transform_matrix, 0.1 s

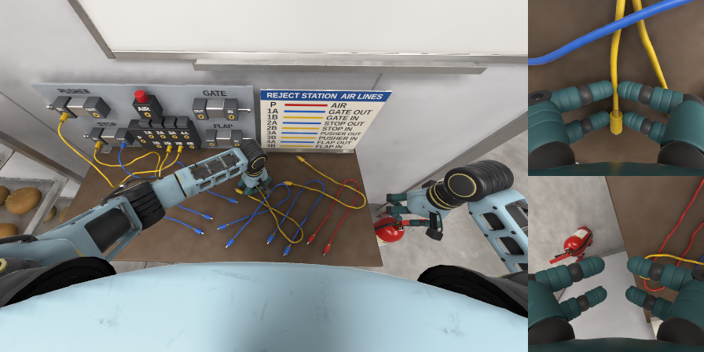R 287 -387 131, 0 0 -100, 29 96 0, 20, tips 19 -18 109, 19 18 109, -19 18 109, -19 -18 109. L 431 38 -8, 0 -1 -100, -55 83 -1, 2, tips 18 8 109, 19 -10 109, -19 -14 109, -19 15 109. Base. Head 1 62. Camera 115 0 675, 47 1 -88, 2 -100 0
right matrix: -0.957 0.291 0.001 0.287 0.291 0.957 0.003 -0.387 0.000 0.003 -1.000 0.131; gripper: 0.020; thumb: 0.019 -0.018 0.109; index: 0.019 0.018 0.109; middle: -0.019 0.018 0.109; ring: -0.019 -0.018 0.109
left matrix: -0.834 -0.552 0.001 0.431 -0.552 0.834 -0.008 0.038 0.003 -0.007 -1.000 -0.008; gripper: 0.002; thumb: 0.018 0.008 0.109; index: 0.019 -0.010 0.109; middle: -0.019 -0.014 0.109; ring: -0.019 0.015 0.109
base: 0.000 0.000 0.000
head: 0.022 1.079

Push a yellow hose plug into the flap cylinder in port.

right matrix: -0.957 0.291 0.000 0.288 0.291 0.957 0.002 -0.387 0.001 0.002 -1.000 0.131
left matrix: -0.833 -0.553 -0.001 0.431 -0.553 0.833 -0.005 0.039 0.003 -0.004 -1.000 -0.013; gripper: 0.000; thumb: 0.018 0.004 0.106; index: 0.019 -0.002 0.104; middle: -0.019 -0.006 0.105; ring: -0.019 0.007 0.105
